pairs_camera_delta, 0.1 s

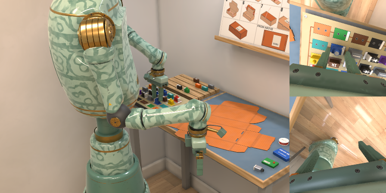R 194 239 1492, 7 90 43, -2 43 -90, 110. L 64 4 2070, 0 92 38, -61 -30 73, 41. Base. Camera 927, -7 -90 -43

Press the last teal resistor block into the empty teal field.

R: position x=+0 y=+0 z=+0 | L: position x=+16 y=-18 z=-2 rotation rx=-0.8 ry=-10.5 rz=-5.0 | base forward=+0 left=+0 turn_left=+0.0
